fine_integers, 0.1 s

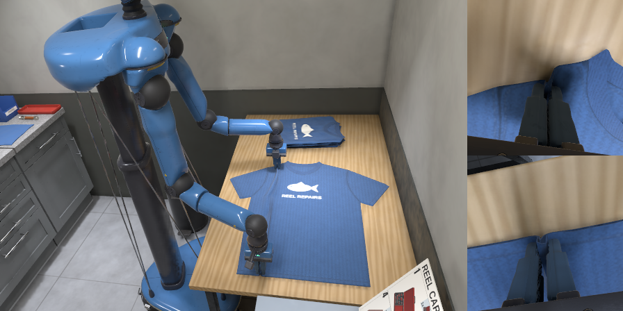R 353 -408 15, 0 0 -100, -98 22 0, 11. L 488 199 15, 0 0 -100, 98 -22 0, 6. Base. Camera 356 -1236 1096, -4 82 -57, 99 -2 -11
35259,-40828,1492,-19665,24491,18,1095,48785,19859,1460,24477,19651,40,606,0,0,0

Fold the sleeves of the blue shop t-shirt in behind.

35275,-40825,1267,-19661,24486,0,720,48801,19863,1245,24483,19661,40,694,2,-1,-1
